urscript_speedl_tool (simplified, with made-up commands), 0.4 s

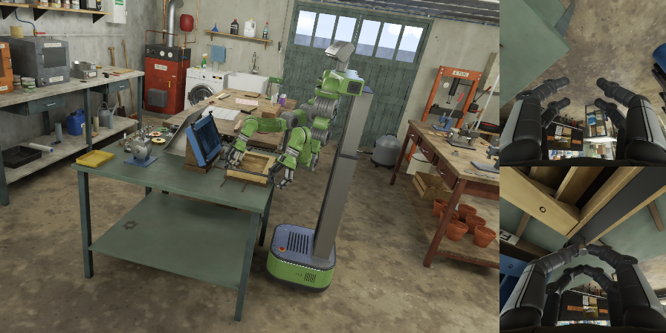R -11 743 1750, -36 91 -23, 53 0 -85, 8, tips 18 -11 145, 18 13 145, -18 5 145, -18 -4 145. L 219 674 1420, -33 90 -27, 61 -1 -79, 40, tips 19 28 146, 18 -28 146, -18 -28 146, -18 28 146. Base. Camera 833, 6 39 92, 99 -14 0

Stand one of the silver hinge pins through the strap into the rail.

right: speedl(in_tool([0.007, 0.001, 0.013, 0.00, 0.00, 0.00]), a=5)
right: rq_move(255)
right: set_thumb([-0.001, -0.003, 0.002])
right: set_index([0.000, -0.002, -0.002])
right: set_middle([0.000, 0.000, 0.000])
right: set_ring([0.000, 0.000, 0.000])
left: speedl(in_tool([0.000, 0.000, 0.000, 0.00, 0.00, 0.00]), a=5)
left: rq_move(175)
left: set_thumb([0.000, 0.000, 0.000])
left: set_index([0.000, 0.000, 0.000])
left: set_middle([0.000, 0.000, 0.000])
left: set_ring([0.000, 0.000, 0.000])
set_base([0.000, 0.000, 0.000])
